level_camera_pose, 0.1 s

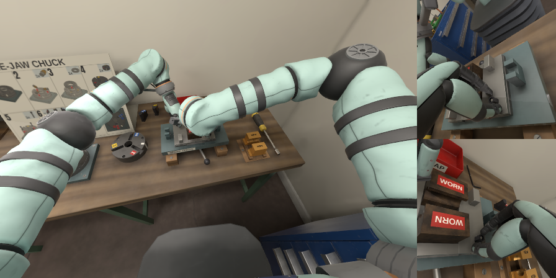R 11 396 320, 0 100 0, 42 0 91, 9, tips 12 24 105, 13 54 105, 6 37 62. L -115 397 366, 0 100 0, -65 0 76, 9, tips 13 -24 105, 13 -55 105, 5 -37 62. Base. Camera 487, 1 81 59, 100 -2 0
R503599330500600500542500591009t500500500i500500500m500500500 L471599342500600500435500576009t500500500i500500500m500500500 B500500500

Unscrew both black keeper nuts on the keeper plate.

R503599330500600500542500591007t500502500i500498500 L471599342500600500435500576008t500498500
